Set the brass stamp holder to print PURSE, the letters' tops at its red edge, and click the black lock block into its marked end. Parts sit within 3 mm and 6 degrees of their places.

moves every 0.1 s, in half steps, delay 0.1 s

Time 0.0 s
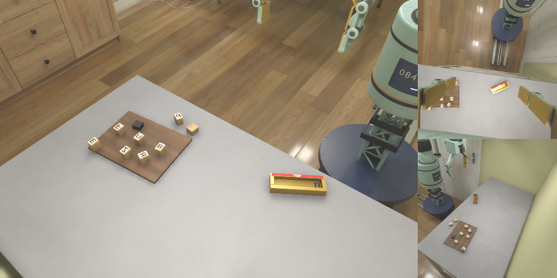C548 R546596411500600500579500438176e630452468

hold
B504500500
B514500500
B528500500
B541500500
B550500500
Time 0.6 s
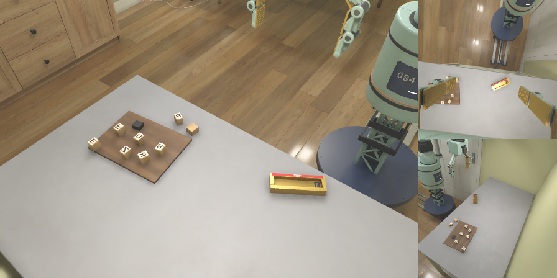C548 R540596403500600499579500438176e624452460

B556500500
B558500500
B556500500
B549500500
B540500500
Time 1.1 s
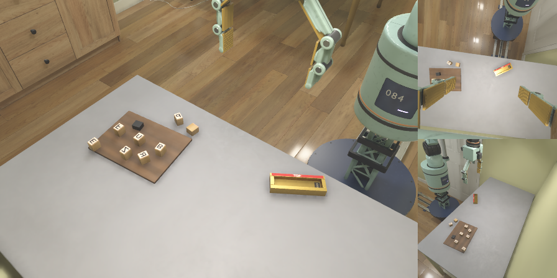C548 R521596380500600500579500438176e606452437

B528500500
B515500500
hold
hold
hold
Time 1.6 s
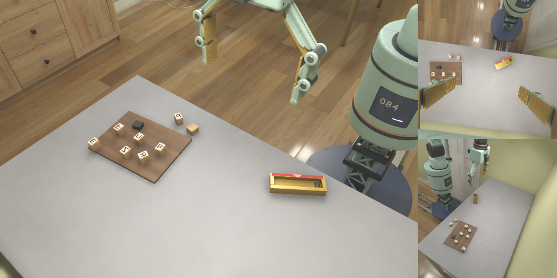C548 R517596374500600500579500438176e601452431

hold
hold
R485502509
R469506517500498500500
R446510531500494500500
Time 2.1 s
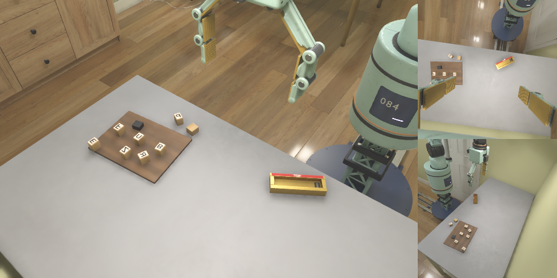C548 R514597376500600500579500439176e599452431

R428512541500492500500
R411516551500492500500
R400518556500490500500
R397518558501486503500
R396518560500484504500
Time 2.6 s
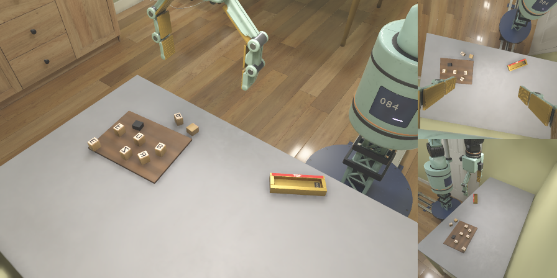C548 R490600389502600499585498447176e583460434

R397518558500486504500
R397518558503486503500
R397518558502484505500
R397518558502484505500
R399518559502486505500
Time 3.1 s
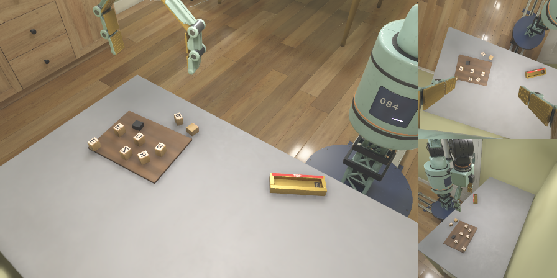C548 R463605404502600499592498460176e563471439

R404518553500488504500
R415516547500492504500
R427514543502494505500
R440512533502494505500
R454506526
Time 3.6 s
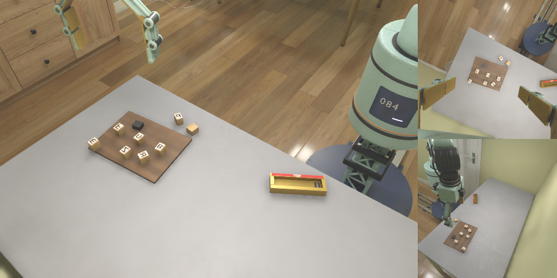C548 R442609417502600499595498468176e548483443

R467506516
R478504510
R489502506501498503500
R497500503501498503500
hold
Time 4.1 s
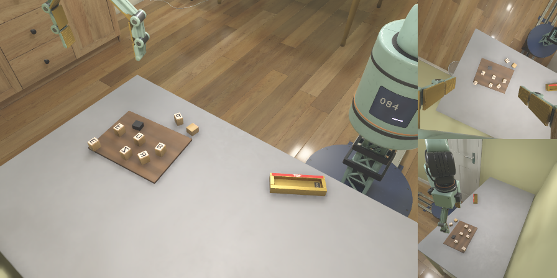C548 R436610419501600500595499469176e545486444

hold
hold
R493514495500494500460
R486528492500486500460
R475550487500476500460
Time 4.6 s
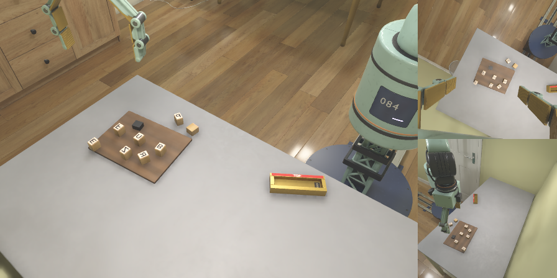C548 R435612419500600500596500474162e543488444

R469560485500464500460
R462572482499448502460
R460578481499436502460
R461580479499432502460
R461578479498432504460
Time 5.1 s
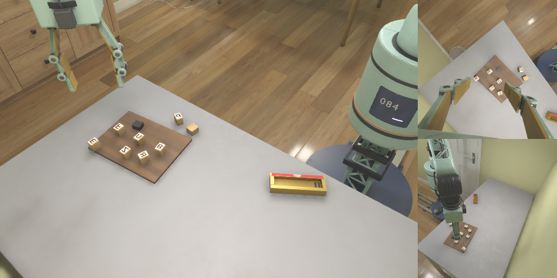C548 R426631414502600500597498523090e531503440

R459580478498432504460
R458578480498434504465
R458578480498442504500
R464574483498452504500
R473566486498468504500
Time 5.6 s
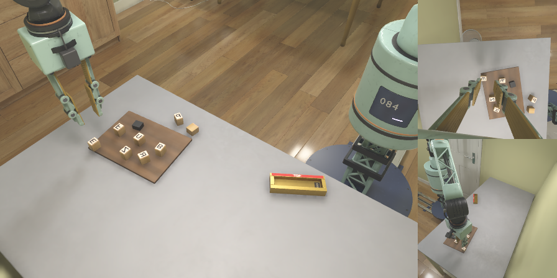C548 R415652409502600500570498571040e520522435

R482560490498484504500
R492544494498494506500
R496528498
R498512499
hold
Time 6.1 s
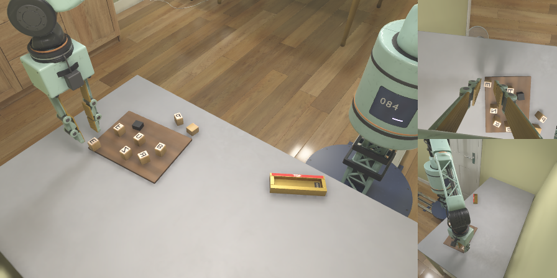C548 R413662408500600500564500577040e517528434

R500500500
hold
hold
hold
R504512502
R506524502503502499500
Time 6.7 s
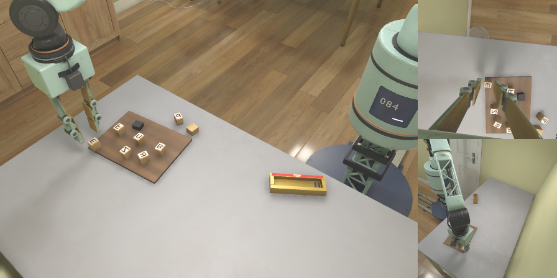C548 R413662408500600499564501576040e517528434

R504532502
R500532500
R500526500
R500518500
R500508500
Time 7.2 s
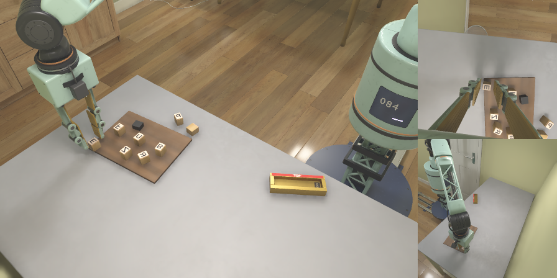C548 R414670408500600501565499576040e515532434

hold
hold
R500500500500500500472
hold
hold
hold
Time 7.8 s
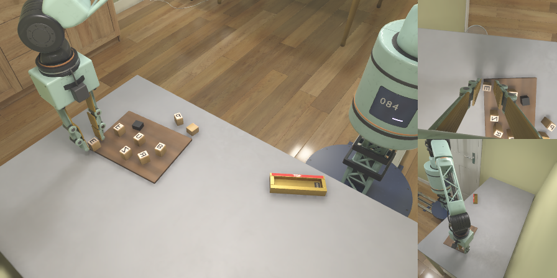C548 R414671408500600501565499576030e515532434

hold
hold
hold
hold
R500482500
R503460499
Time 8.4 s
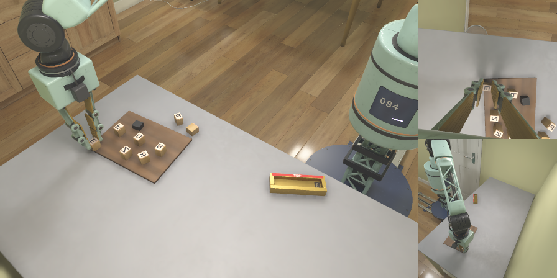C548 R413670408500600501565500576025e516531434

R515434495500504500500
R534424491500510500500
R571442482501524498500
R602470474501542498500
R618492467502556496500
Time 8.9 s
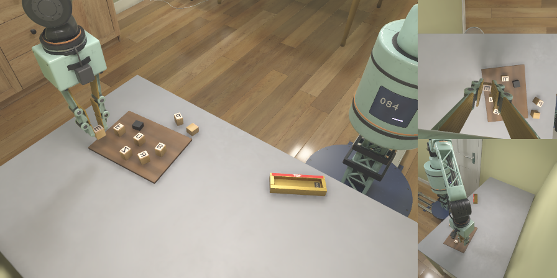C548 R427656404498600500578501563025e527512433

R623496467500562496500
R618498467500566494500
R617500469499570493500
R613500470500572494500
R610500471500572494500
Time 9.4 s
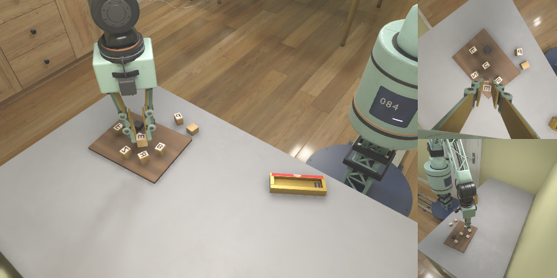C548 R459655396498600500600502505025e544493427

R606500471500572494500
R603500472500570496500
R603500472498570495500
R603500472498572495500
R603500472500572496500
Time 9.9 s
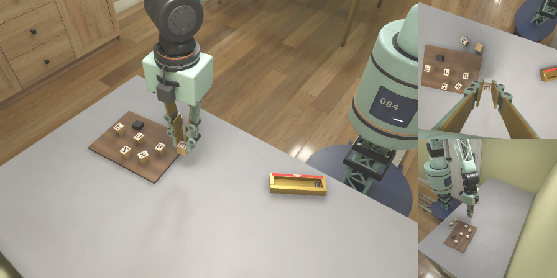C548 R487655389498600500581501442025e558481422

R606502471500572496500
R608500470500570496500
R608500470500568496500
R613500470500564496500
R615500469500562496500
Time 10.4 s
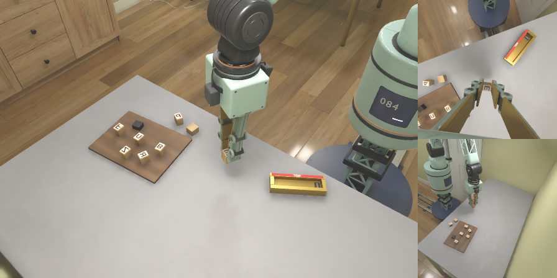C548 R516655381498600500530501405025e573472416

R610500471498554495500
R599502472498542495500
R578512479498530495500
R557524483500520496500
R530530491500510496500
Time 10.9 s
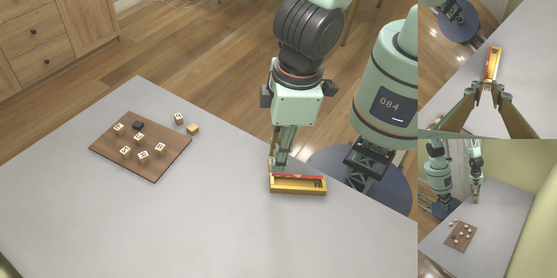C548 R539657375498600500494500400025e583468409

R512526497500504496500
R503516499
hold
hold
R498500499
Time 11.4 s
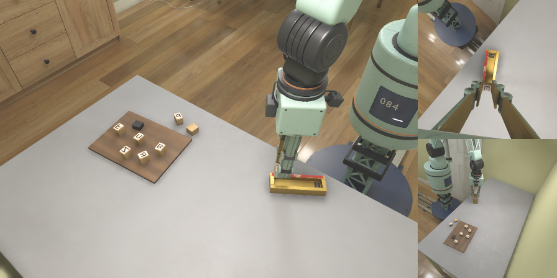C548 R541661374500600500492500400025e581470407

hold
hold
hold
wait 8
R503504499
R506508496
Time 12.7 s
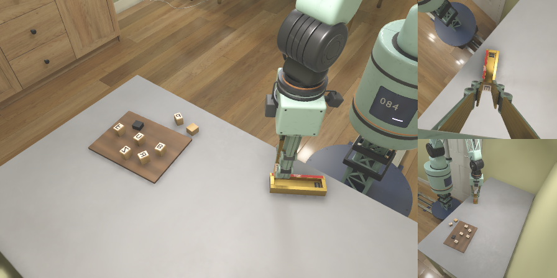C548 R541661374500600500492500400025e581471407

R506510496499500502500
R506510496
R505510498
R503512499
R500512500
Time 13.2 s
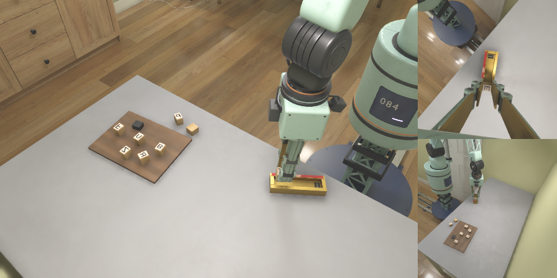C548 R542664373499600500492500400025e580472405

R499512502
R500510500
R500510500
R500510500
R500510500
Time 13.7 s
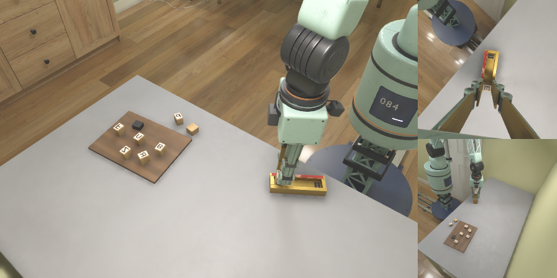C548 R542667373500600500492500400025e579474404

R500510500
R500510500
R497510501
R497506501500500500513
hold
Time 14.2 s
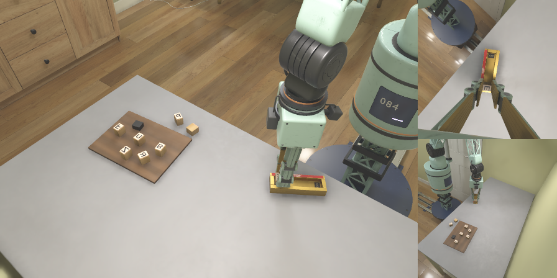C548 R542670373500600500492500400025e577476403

hold
hold
R498500499
hold
hold
